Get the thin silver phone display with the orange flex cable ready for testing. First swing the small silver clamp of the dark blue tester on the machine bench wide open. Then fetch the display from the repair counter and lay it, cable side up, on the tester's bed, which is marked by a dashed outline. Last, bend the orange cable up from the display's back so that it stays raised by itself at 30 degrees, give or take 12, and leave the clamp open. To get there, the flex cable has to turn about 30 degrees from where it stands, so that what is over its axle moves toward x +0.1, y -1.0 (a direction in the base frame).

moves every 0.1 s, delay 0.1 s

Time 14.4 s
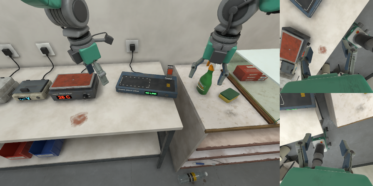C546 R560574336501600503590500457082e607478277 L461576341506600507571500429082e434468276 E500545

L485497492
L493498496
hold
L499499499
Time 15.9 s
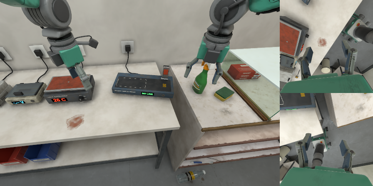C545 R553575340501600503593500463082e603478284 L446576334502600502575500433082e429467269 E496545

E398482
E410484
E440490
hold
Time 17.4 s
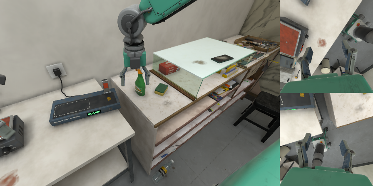C540 R498576351500600504600499508082e569480324 L405578298501600503596499474082e420469233 E470540

L505497502499500501500 B498464502
B498458502
B498453503
B498448503
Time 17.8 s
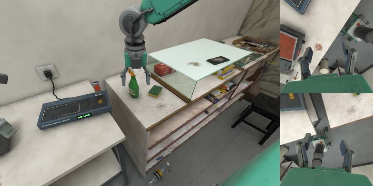C540 R499577351500600504600500508082e572480325 L406578298501600502596500474082e423469235 E470540

B498443503
B498439503
B497435503
B497431504
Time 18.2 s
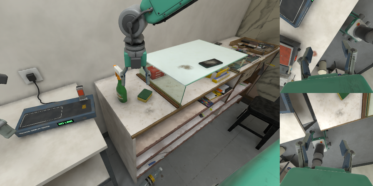C540 R498577351500600504600500508082e572480325 L405578298501600502596500474082e423469235 E470540

B497428504
B497426504
B496425503
B496424504
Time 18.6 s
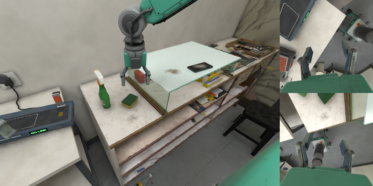C540 R498577351500600504600500508082e572480325 L405578298501600502596500474082e423469235 E470540

B497423504
B497423504
B497424504
B496426504
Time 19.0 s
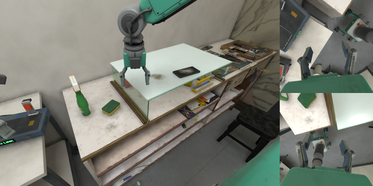C540 R498576351500600504600500508082e568480323 L405578298501600502597500474082e419469233 E470540

B497428504
B497430503
B497433503
B497438503
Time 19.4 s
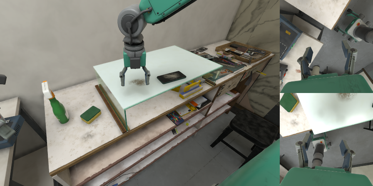C540 R498577351500600503600500508082e567480323 L405578298501600502597500474082e418469232 E470540

B498442503
B498446503
B498451503
B498457502
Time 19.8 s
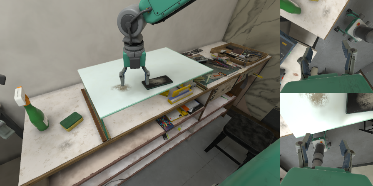C541 R497577350500600503600500508082e566480323 L404578298501600502597500474082e418469232 E470540

B498463502
B498469502
B499475501
B499482500
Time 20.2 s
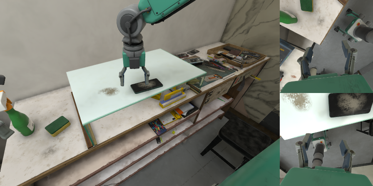C541 R497577350500600503600500508082e566480322 L404578297500600502597500474082e417469231 E470540

B500489500
B500495501
B500495501
B501489500
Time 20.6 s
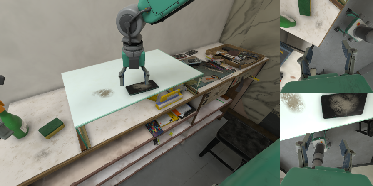C541 R497577350500600503600500508082e566480322 L404578297501600502597500474082e417469231 E470540

B502479500
B504469501
B504459502
B505452502
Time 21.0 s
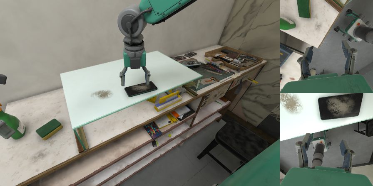C540 R499576351501600504600499508082e570480325 L406578298502600502596499474082e422469234 E470540

B506446502
B507442502
B507437502
B507433502
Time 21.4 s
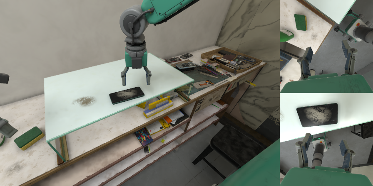C540 R499577351500600504600500508082e569481324 L406578299501600502596500474082e421469234 E470540

B508430502
B508428502
B508427502
B508427503
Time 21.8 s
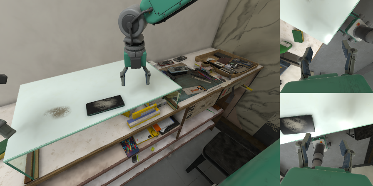C540 R498577351500600504600500508082e569480324 L405578298501600502596500474082e420469233 E470540

B508429503
B508431502
B507436501
B507441502
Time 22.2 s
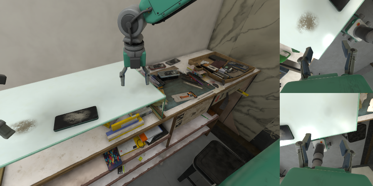C540 R498577350500600503600500508082e567480323 L405578298501600502597500474082e418469232 E470540

B506447502
B505453502
B504460501
B504469501
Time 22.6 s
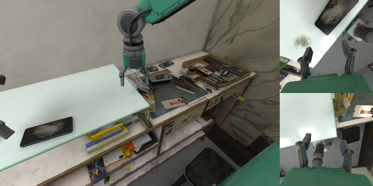C541 R497577350500600503600500508082e566480322 L404578297500600501597500474082e417469231 E470540

B503478500
B501487500
hold
hold
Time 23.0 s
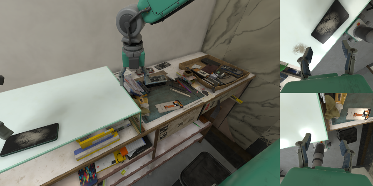C541 R496577350500600503600500508082e565480321 L403578297500600501597500474082e416469230 E470540

hold
L500499499
hold
hold
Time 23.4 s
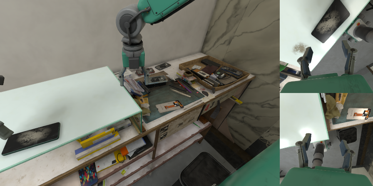C540 R497576350500600504600500508082e567480323 L404578297501600502597500474082e418469232 E470540

hold
hold
hold
hold
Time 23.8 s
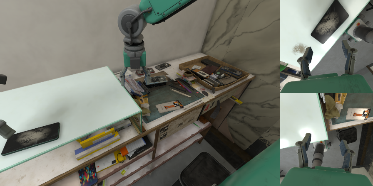C540 R498577351500600503600500508082e567480323 L405578298501600502596500474082e419469232 E470540

R502499500500502500500
R506499503500505500500
R512500507500510500500
R517500509500514500500
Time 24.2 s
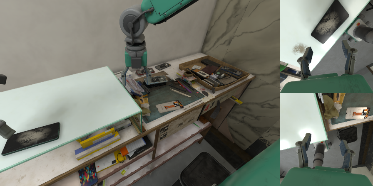C540 R499577352500600503600500503082e568480323 L405578298501600502596500474082e419469232 E470540

R522500512500517500500
R524501513500518500500
R525501514500519500500e508500499
R524501515500519499500e507500499
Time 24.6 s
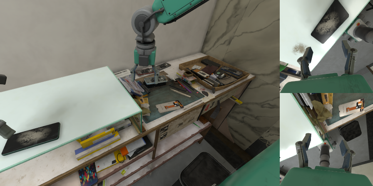C540 R508578357500600503598500479082e573480323 L405578298501600502596500474082e419469232 E470540

R524502515500520499500e507501500
R525505515499520500500e508503502
R527508516500519500500
R528511517500519500500
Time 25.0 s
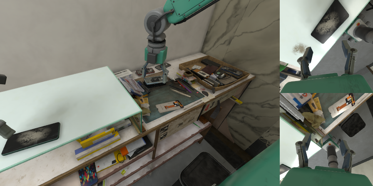C540 R519580364501600501588500452082e577480322 L405578298501600502596500474082e419469232 E470540

R530516518500519500500
R531521519500520500500
R533525520500520500500e504513511
R533528520500519500500
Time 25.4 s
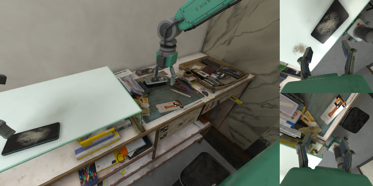C540 R532588372501600500571499429082e582484324 L405578298501600502596500474082e418469232 E470540

R531531518500519500500
R527535516500519500500
R521537512500516500500
R514537508500512500500e491522517
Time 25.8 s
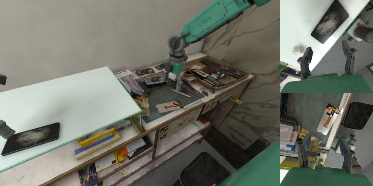C540 R544603380501600499549499413082e584491330 L405578298501600502596500474082e418469232 E470540

R508539504501510500500
R503541501501510500500
R501542499500509500500
R500539499500508500500
